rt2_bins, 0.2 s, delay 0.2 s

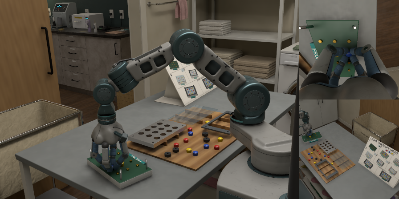R 529 219 43, 1 0 -100, 85 52 1, 13, tips 0 -16 157, 16 0 156, 0 16 157, -17 0 157. Base. Camera -276 959 634, 61 -73 -32, -78 -63 -5

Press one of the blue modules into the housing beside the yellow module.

0 128 128 135 128 128 128 254 128 118 132 141 128 135 128 142 136 114 128 136 128 128 128
